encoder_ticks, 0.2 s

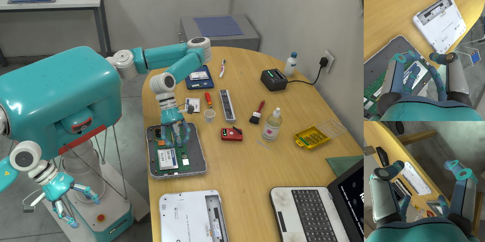R joints 68 62 -32 132 65 -92 -63, 481 -192 901, 61 22 -76, -64 70 -32, 100, tips 0 -57 123, 56 0 123, 0 57 123, -56 0 123. L joints 90 75 -62 133 -110 73 54, 482 191 897, 61 -21 -77, 66 -42 63, 30, tips 0 22 123, 21 0 123, 0 -22 123, -22 0 123. Torso joints 251. Base. Camera 973 -302 1674, -50 52 -69, 70 72 3
2826,2750,1680,3552,2788,997,1327,100,0,-57,123,56,0,123,0,57,123,-56,0,123,3074,2902,1345,3560,799,2878,2667,30,0,22,123,21,0,123,0,-22,123,-22,0,123,251,0,0,2048

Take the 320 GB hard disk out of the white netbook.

2831,2748,1678,3552,2788,993,1330,100,0,-57,123,57,0,123,0,57,123,-57,0,123,3073,2905,1346,3562,799,2876,2666,30,0,22,123,21,0,123,0,-21,123,-22,0,123,252,-3,-6,2122
